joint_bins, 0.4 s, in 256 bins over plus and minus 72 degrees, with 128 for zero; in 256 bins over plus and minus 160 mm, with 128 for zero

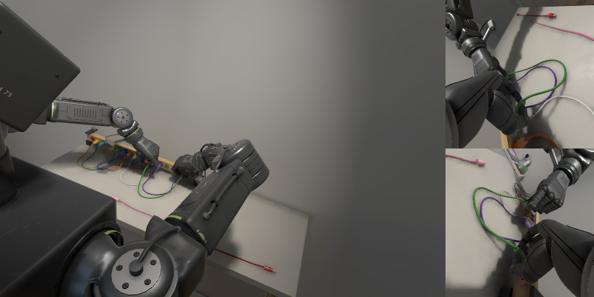R joints 99 10 -138 59 8 32 73, 640 5 32, 27 15 -95, 0 99 16, 2, tips 15 28 90, 16 47 91, 6 38 55, -9 35 49, -18 34 44. L joints 88 37 -101 76 118 -47 -66, 605 118 51, 22 1 -97, -3 100 0, 2, tips 15 -27 91, 16 -47 92, 6 -37 55, -8 -35 49, -18 -34 44. Torso joints 640. Base. Camera -112 -333 647, 84 23 -50, 35 -92 16

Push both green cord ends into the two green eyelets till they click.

125 128 132 123 120 131 132 0 129 135 124 129 121 123 128 128 126 128 129 127 128 129 127 128 128 128 128 128 128 128 0 128 128 128 128 128 128 128 128 128 128 128 128 128 128 128 128 128 128 128
